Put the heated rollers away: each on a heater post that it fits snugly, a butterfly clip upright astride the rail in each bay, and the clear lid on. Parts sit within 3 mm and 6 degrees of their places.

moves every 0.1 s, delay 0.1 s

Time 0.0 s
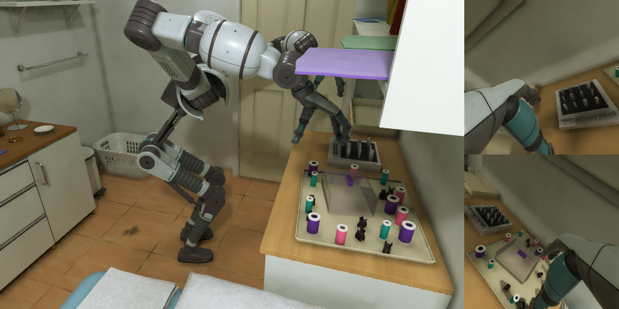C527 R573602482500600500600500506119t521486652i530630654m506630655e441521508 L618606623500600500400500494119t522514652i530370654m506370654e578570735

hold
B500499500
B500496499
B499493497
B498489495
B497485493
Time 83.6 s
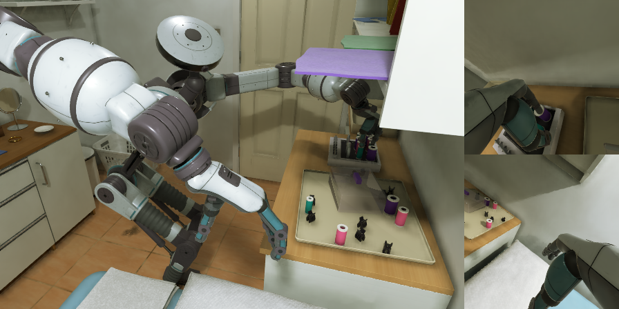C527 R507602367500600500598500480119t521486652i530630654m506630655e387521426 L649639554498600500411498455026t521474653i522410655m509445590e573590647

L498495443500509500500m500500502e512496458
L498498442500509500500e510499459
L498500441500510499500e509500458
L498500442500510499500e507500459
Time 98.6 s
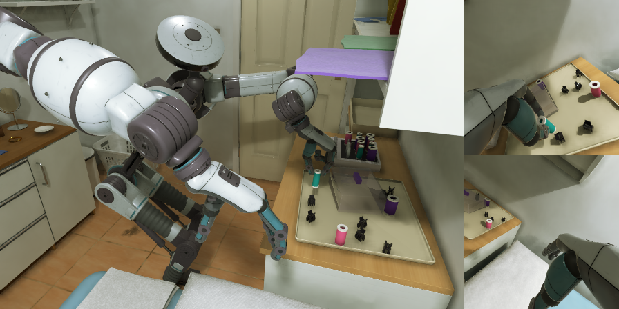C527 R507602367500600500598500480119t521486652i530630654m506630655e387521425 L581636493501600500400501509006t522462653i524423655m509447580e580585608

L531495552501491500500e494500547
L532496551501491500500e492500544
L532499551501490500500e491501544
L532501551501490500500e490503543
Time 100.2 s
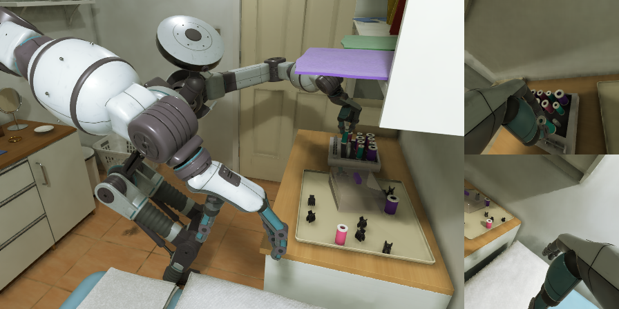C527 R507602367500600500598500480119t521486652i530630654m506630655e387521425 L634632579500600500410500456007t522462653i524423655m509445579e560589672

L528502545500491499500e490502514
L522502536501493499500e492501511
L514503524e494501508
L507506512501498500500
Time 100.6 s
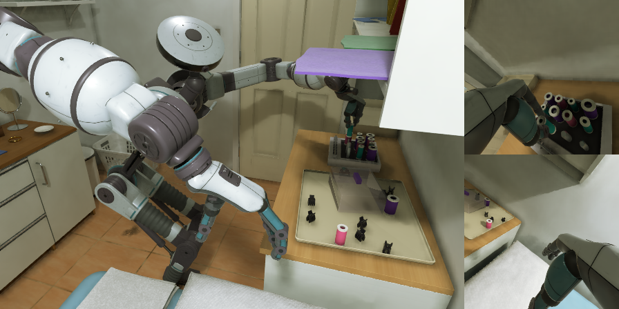C527 R507602367500600500598500480119t521486652i530630654m506630655e387521426 L643633595500600500415500447007t522462653i524423655m509445579e557589677

L503506504
L501505501
L500503500500500499500
hold
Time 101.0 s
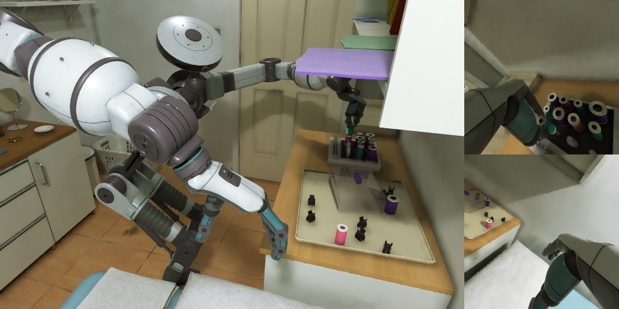C527 R507602367500600500598500480119t521486652i530630654m506630655e387521426 L645635598500600501416501445007t522462653i524423655m509445579e556590677

hold
hold
hold
L499504500501500499500
L499509499
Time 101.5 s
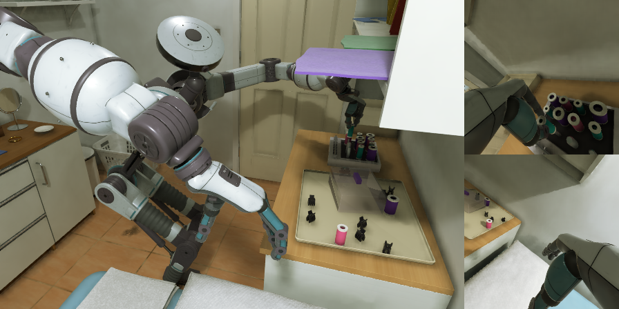C527 R507602367500600500598500480119t521486652i530630654m506630655e387521426 L645635598501600501416501445007t522462653i524423655m509445579e556590678

L499514499501500499500
L500516499
L500521500
L500526500e499508502
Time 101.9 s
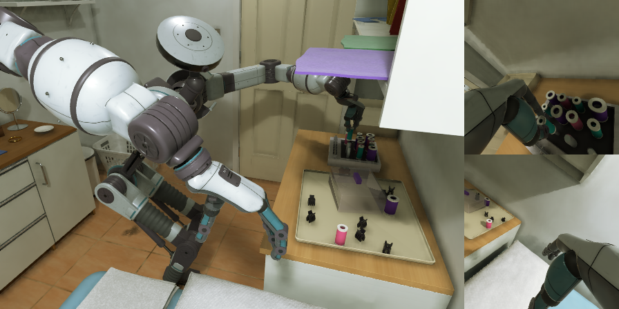C527 R507602367500600500598500480119t521486652i530630654m506630655e387521426 L645640598502600502416503445007t522462653i524423655m509445579e556592678

L500526500
L500519500t502490498i502510497
L500510500500500500500t500497499i500503499
L500505500t500501500i500499500
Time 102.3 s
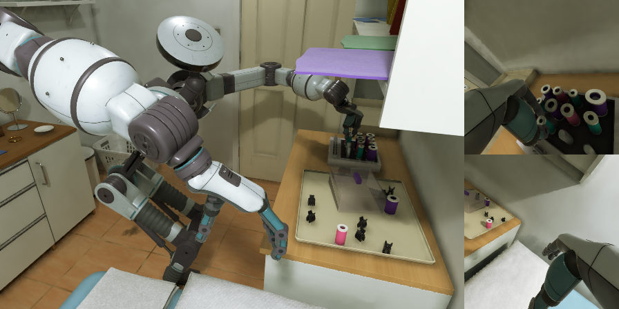C527 R507602367500600500598500480119t521486652i530630654m506630655e387521426 L645650598502600502416503445007t522462653i524423655m509445579e556595678

hold
hold
Lt500501500i500499500
Lt500503500i499497500
Lt500504500
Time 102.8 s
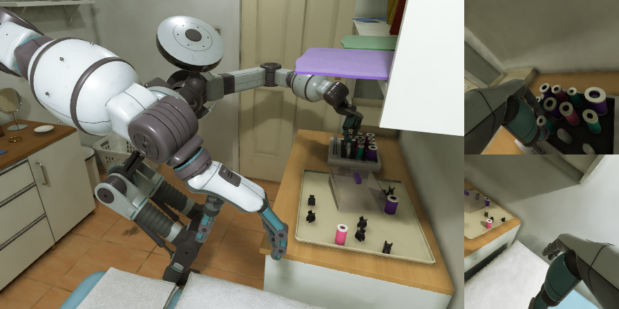C527 R507602367500600500598500480119t521486652i530630654m506630655e387521426 L645651598502600502416503445011t521464653i523421655m509445579e556596678

Lt500502500i499497500m500501502
L499495499t500502500i500497500m500501507
L498484498500501500500t500505500i499495500m500500507
L496475488500503500500t500507501i499493500m499500508
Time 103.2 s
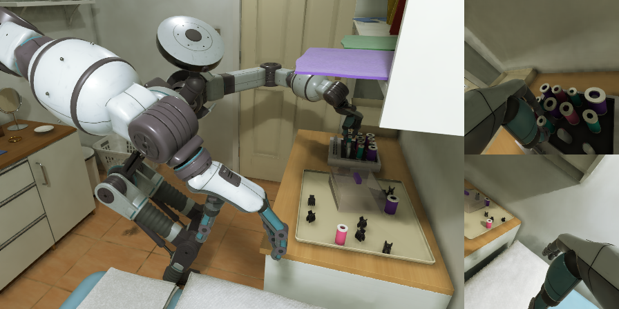C527 R507602367500600500598500480119t521486652i530630654m506630655e387521426 L645650598502600502416503445015t521467653i523417655m509446583e556596678

L491471473500506500500m499500503e507487490
L485475457500509500500m500500503e511486484
L482482449500510500500t500501500m500500503e515488477
L481490446500510501500e517493474
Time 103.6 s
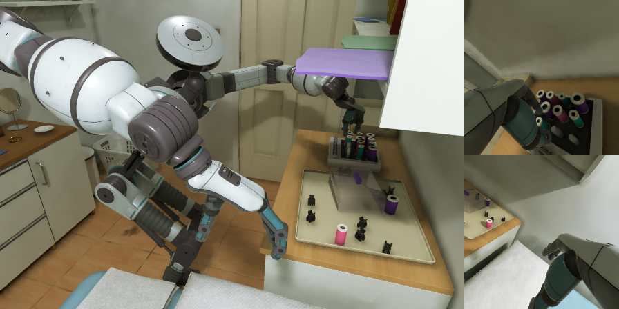C527 R507602367500600500598500480119t521486652i530630654m506630655e387521426 L640639586503600502412503453025t521474654i522410655m509446589e558591674

L481494445500510501500m500500503e517497474
L481497445500510501500e517497472
L481498445500510500500e517497469
L480499445499510500500e516498469
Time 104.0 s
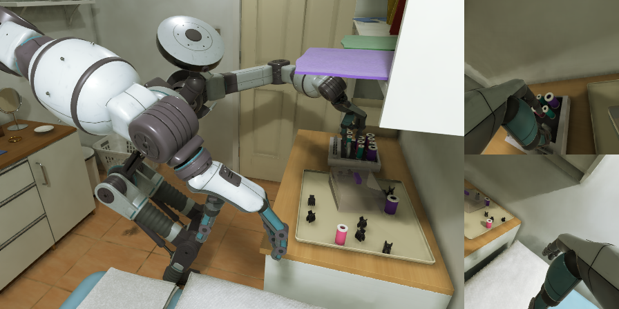C527 R507602367500600500598500480119t521486652i530630654m506630655e387521426 L633637564502600502406502466025t521473654i522410655m509446592e565589663

L480500445499511500500e515498469
L480501446499511501500e515499466
L481500446500510501500e515499463
L481500445500510501500e514498462
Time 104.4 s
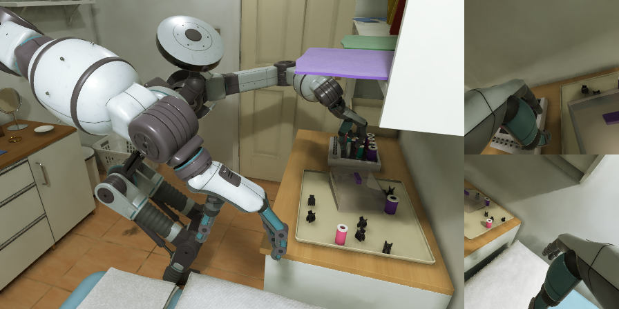C527 R507602367500600500598500480119t521486652i530630654m506630655e387521426 L625637541502600501402502480025t521473654i522410655m509446592e572588650

L481500445499510500500e513500461
L480500445499511500500e511500463
L480500445499511500500e510500460
L481499445499510500500e509499457
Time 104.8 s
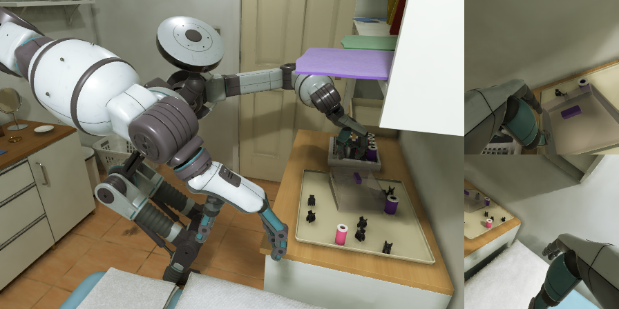C527 R507602367500600500598500480119t521486652i530630654m506630655e387521426 L617637519502600501400502495025t521473654i522410655m509446592e577588634

L480501445500510501500e508501457
L480501445500510501500e506499457
L481499445499511500500e504499458
L481500446499510500500e502498458
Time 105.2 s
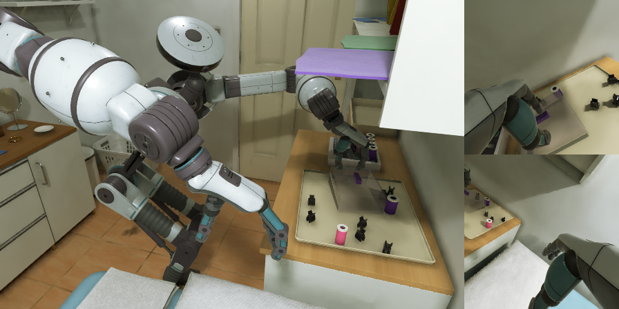C527 R507602367500600500598500480119t521486652i530630654m506630655e387521426 L608637494501600501401501511025t521473654i522410655m509446592e580587612

L481500446499510500500e501500457
L480500445499510500500e500501457
L480502445499511500500e498502455
L481501445499511500500e496501456
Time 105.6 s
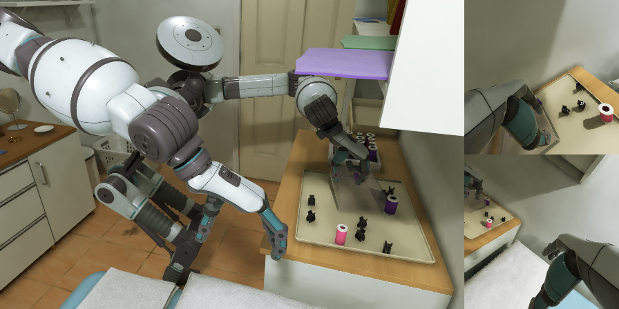C527 R507602367500600500598500480119t521486652i530630654m506630655e387521426 L601637475500600500403500523025t521473654i522410655m509446592e580587599

L481502445499510500500e494502455
L480508446499510500500e493506455
L482512447499510500500e492509459
L485518456499509500500e492511464
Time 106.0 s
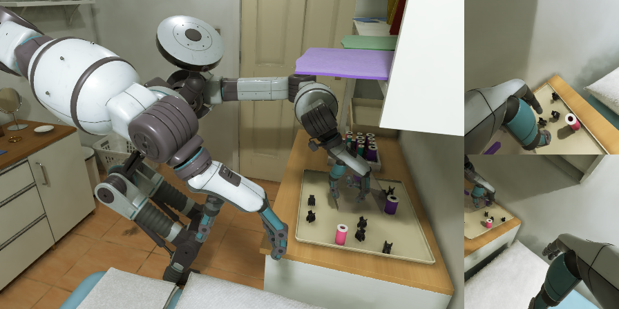C527 R507602367500600500598500480119t521486652i530630654m506630655e387521426 L592640450500600501408499539025t521473654i522410655m509446592e577589576

L490525469499507499500
L495527484499505499500
L499524495
L500515500
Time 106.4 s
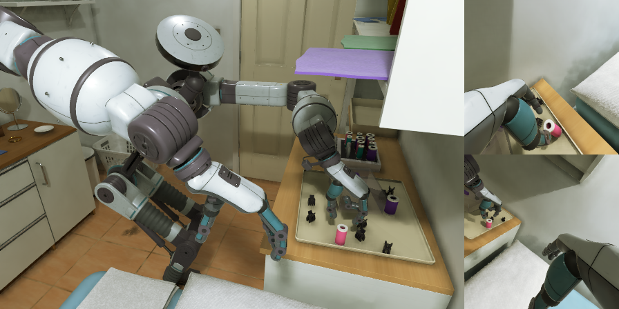C527 R507602367500600500598500480119t521486652i530630654m506630655e387521425 L589648441500600501411500545025t521473654i522410655m509446592e575593569

hold
L500502500
hold
hold
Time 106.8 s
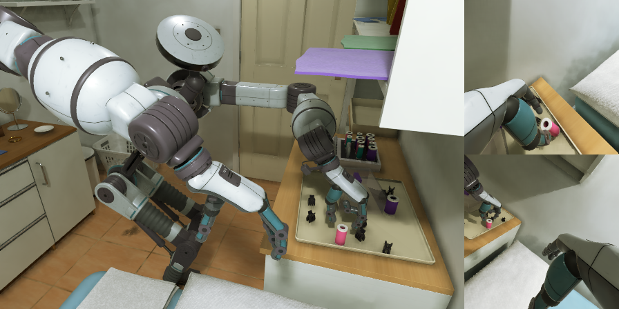C527 R507602367500600500598500480119t521486652i530630654m506630655e387521425 L589651441500600500411500545025t521473654i522410655m509446592e576596569

hold
L500508501
L500515501t500497500i500503500
L500517501t501494500i501506500e501507502
L501513500i501506500e501504502
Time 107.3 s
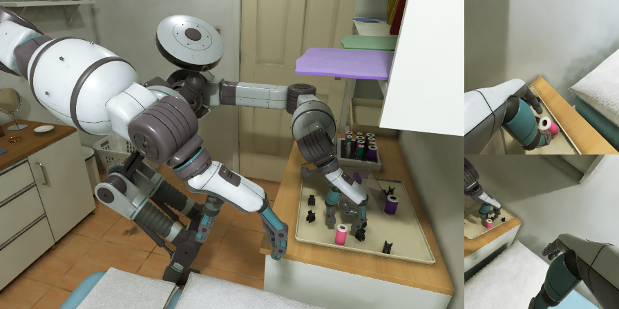C527 R507602367500600500598500480119t521486652i530630654m506630655e387521425 L589655441500600500411500545023t521472654i522412655m509446592e576598569

Lt500495500i501506500
L500502500t500495500i501506500
Li500506500
Lt500498499i500503499
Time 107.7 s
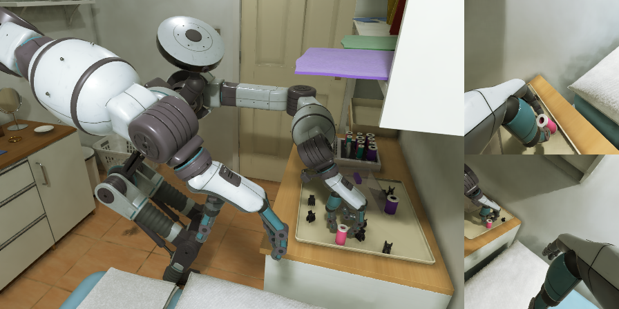C527 R507602367500600500598500480119t521486652i530630654m506630655e387521426 L589657441500600500411500545014t522466654i523418655m509446592e576599569

Lt500492498i501508498m500500498
Lt501487496i502513496m500501496
Lt501486496i502513496
Lt501485496i502514496m500500496
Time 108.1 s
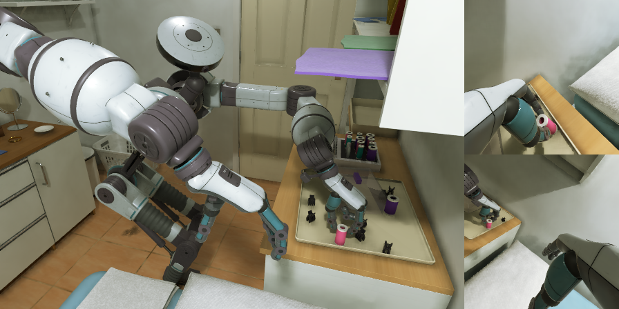C527 R507602367500600500598500480119t521486652i530630654m506630655e387521426 L589657441500600500411500545012t522465653i523419655m509446590e576599569

Lm500500496
L500494500m500500496
L500483500500501500500m500500496
L502468504500502500500
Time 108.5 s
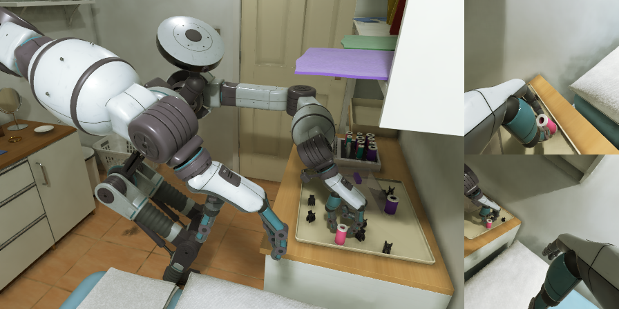C527 R507602367500600500598500480119t521486652i530630654m506630655e387521426 L589656441500600500411500545012t522465653i523420655m509446585e576598569

L504456511500504500500m500500496e503476514
L508453523500505500500e506475527
L512458535500506501500e507477537
L516469545500506501500m500498498
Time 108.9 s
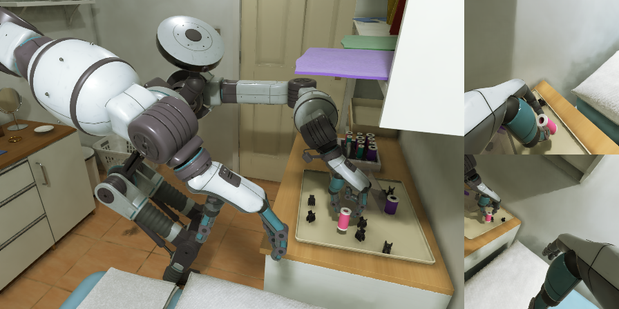C527 R507602367500600500598500480119t521486652i530630654m506630655e387521426 L591641445501600500413501549012t522465653i523420655m509446581e577590575

L520476550500506500500
L520487553500506500500e506498555
L520491554500505501500e504500558
L520495555500505501500e501501558
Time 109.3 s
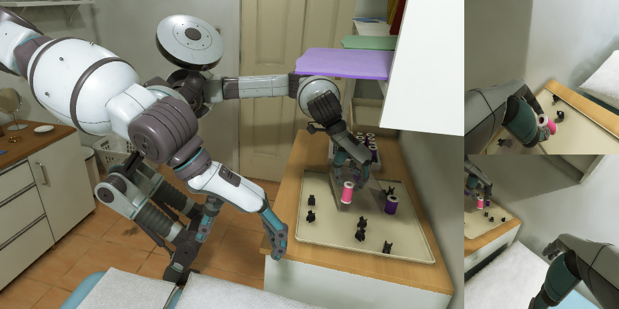C527 R507602367500600500598500480119t521486652i530630654m506630655e387521425 L599631467501600499418501557013t521465653i523420655m509444579e580587601

L520498556501506501500e498504559
L521498556501506500500e495504558
L521501556501506501500e493507556
L520501555500506501500e491509553
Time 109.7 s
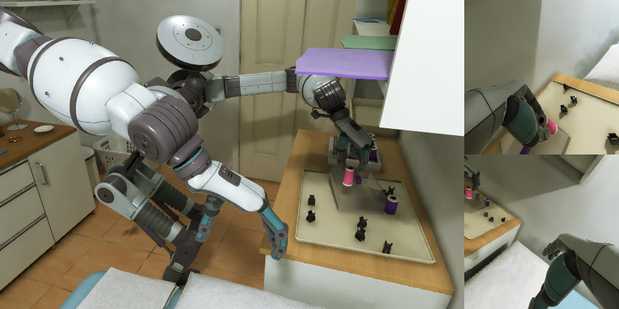C527 R507602367500600500598500480119t521486652i530630654m506630655e387521425 L606630487501600500422501563013t521465653i523420655m509444579e580588619

L520500555500506501500e488507553
L520500555500505500500e486506551
L521500555500505500500e485507547
L520500555500506500500e483508546
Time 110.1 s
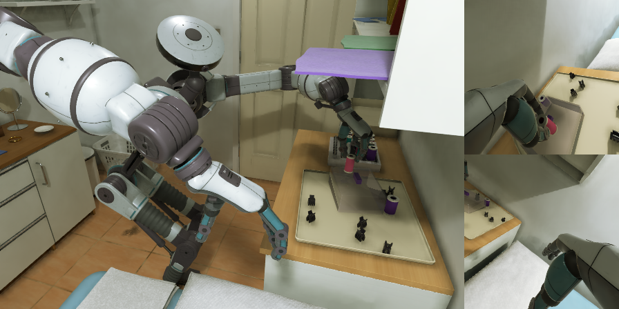C527 R507602367500600500598500480119t521486652i530630654m506630655e387521425 L615630512501600499428501570013t522465653i523420655m509444579e574592645

L521500555500506500500e482507543
L521500555500506500500e481504540
L520501555500505501500
L520499555500505501500
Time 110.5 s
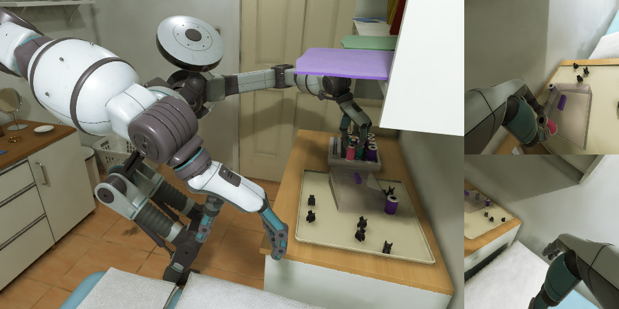C527 R507602367500600500598500480119t521486652i530630654m506630655e387521425 L622630531501600499434501575013t521465653i523420655m509444579e568594659

L520500555500506500500
L521501555501506500500e481504529
L520503555501506500500e481503527
L519503552500505501500e483503523
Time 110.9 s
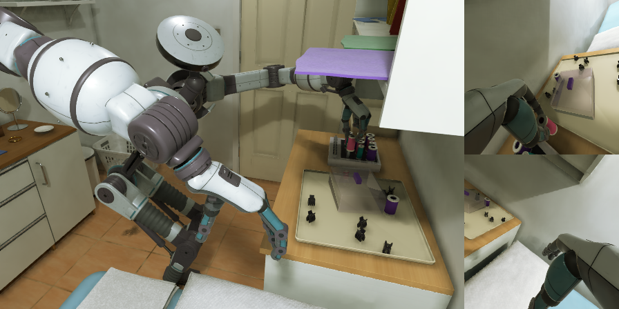C527 R507602367500600500598500480119t521486652i530630654m506630655e387521425 L631630557501600499441501580013t521465653i523420655m509444579e558597675

L517505546500505501500e485505519
L513508536500503500500e488505515
L508510522
L504511511
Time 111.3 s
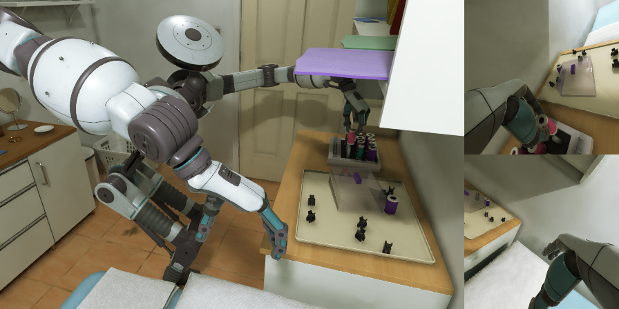C527 R507602367500600500598500480119t521486652i530630654m506630655e387521425 L637632572501600499445501584013t521465653i523420655m509444579e553598681

L502507502
L501505500
hold
L500501500
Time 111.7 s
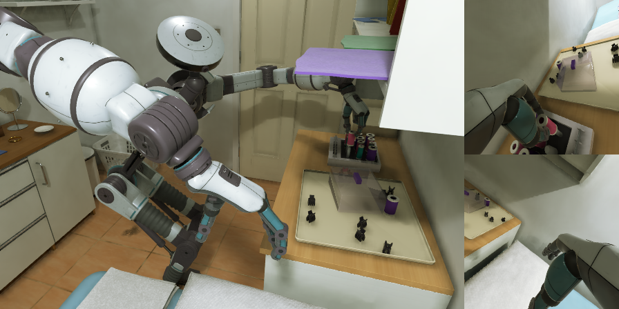C527 R507602367500600500598500480119t521486652i530630654m506630655e387521426 L638636575501600499445501584013t521465653i523420655m509444579e552600682

hold
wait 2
L500504500
L499509500
L499514500
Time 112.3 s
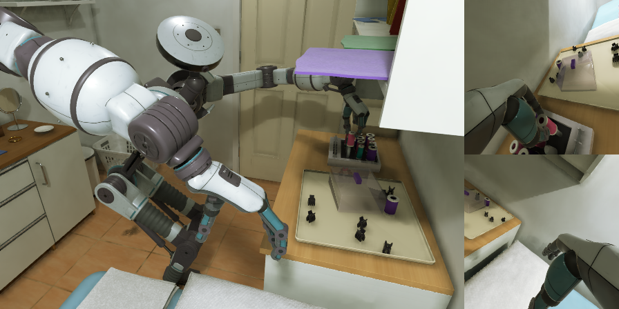C527 R507602367500600500598500480119t521486652i530630654m506630655e387521426 L638637575501600499445501584013t521465653i523420655m509444579e552600682

L500516500
L500522500
L500526500
L500526500e497506503
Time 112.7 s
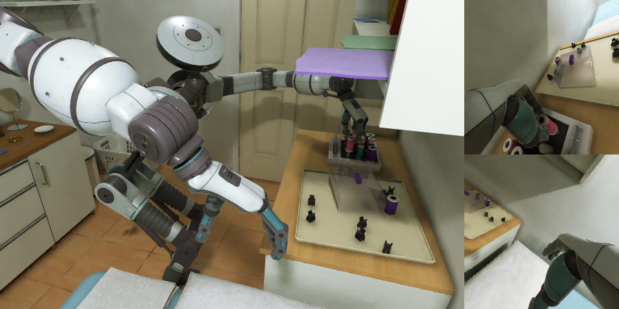C527 R507602367500600500598500480119t521486652i530630654m506630655e387521426 L638646575501600499445501584013t521465653i523420655m509444579e552604683

L500519501t501489498i501511498
L500510500t500496499i500504499
L500505500t500501500i500500499
Li500500499
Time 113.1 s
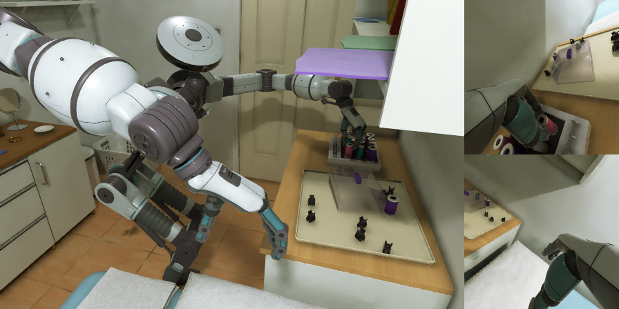C527 R507602367500600500598500480119t521486652i530630654m506630655e387521426 L638651575501600499445501584014t521466653i523419655m509444579e551605683

L500501500t500501500i500499500
hold
Lt500503500i499497500
Lt500504500i499497500
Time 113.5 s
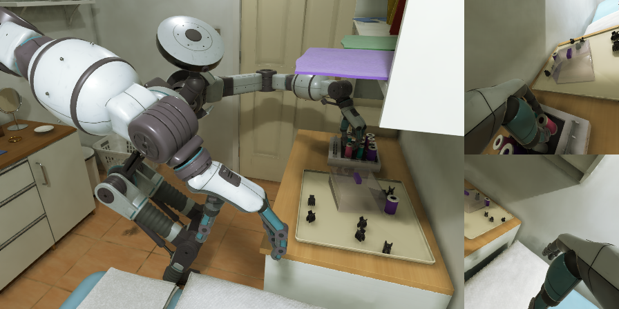C527 R507602367500600500598500480119t521486652i530630654m506630655e387521426 L638651575501600499445501584016t521468653i523417655m509444579e551605683

Lt500503500
L500496499i500498500m500501506
L500487496t500504500i499495500m500502509
L501479487499502500500t500507500i499492500m500502509
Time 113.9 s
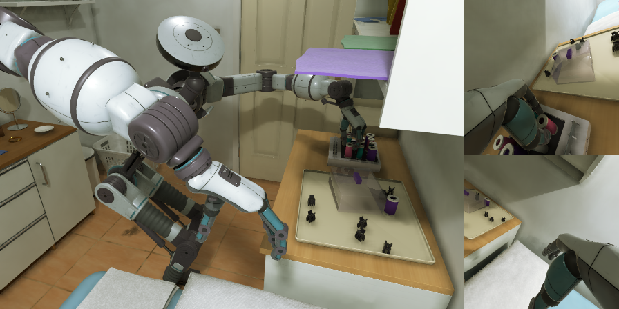C527 R507602367500600500598500480119t521486652i530630654m506630655e387521426 L638650575501600499445501584021t521471653i522414655m509445582e551605683

L502477470500506500500m500500507
L504481455500510500500m500499505
L505487446501511500500e530495459
L505493444500511500500e529494457
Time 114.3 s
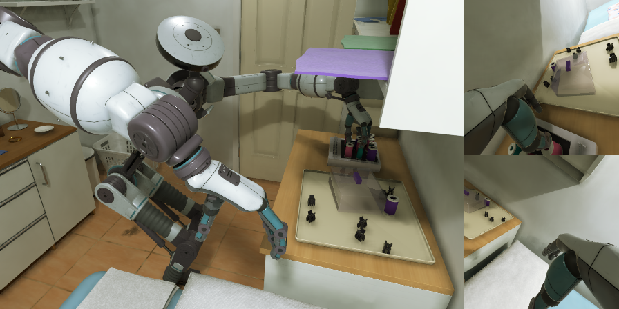C527 R507602367500600500598500480119t521486652i530630654m506630655e387521426 L639642562501600498453502588031t521477653i521406655m509446591e558604676

L504495443500511500500
L503497444500511500500m500500501
L504498444500511500500
L504500444500511500500e522500449
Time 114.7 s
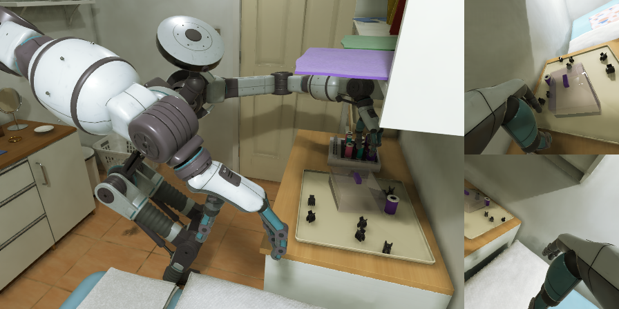C527 R507602367500600500598500480119t521486652i530630654m506630655e387521426 L641640539500600499468501595031t521478653i521406655m509446593e569603657

L504500444500510500500e519498449
L504499444500510499500e518498446
L504500444500511499500e515499445
L504501443500511499500
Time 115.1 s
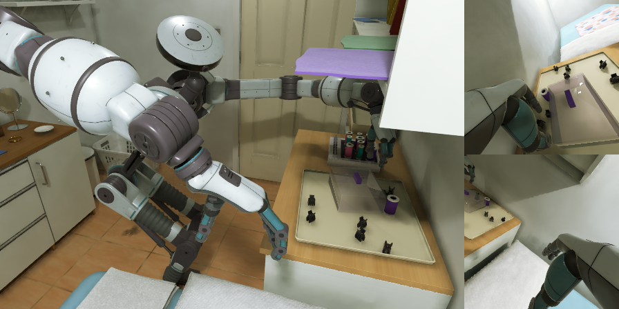C527 R507602367500600500598500480119t521486652i530630654m506630655e387521426 L643640514499600500484500599031t521478653i521406655m509446593e578603630

L504501443500511499500
L504503444500510500500
L504504445500510500500e503498436
L504507450500510499500e499499441
